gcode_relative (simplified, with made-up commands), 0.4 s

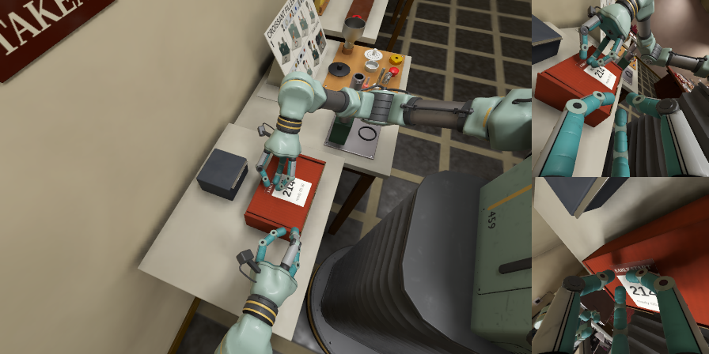R 509 -44 907, -4 57 -82, -83 -47 -29, 19, tips 0 -18 147, 15 9 147, -15 9 146. L 410 89 957, 5 -97 -24, -35 -25 90, 20, tips 0 18 146, 16 -9 147, -16 -9 147. Base. Camera 376 258 1503, 23 -45 -86, -90 -44 -2

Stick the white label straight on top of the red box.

T1 G91 G1 X0.0 Y0.0 Z0.0 A0.0 B0.0 C0.0 S29.4
T2 G91 G1 X0.6 Y0.5 Z-0.7 A0.0 B0.0 C0.0 S20.6
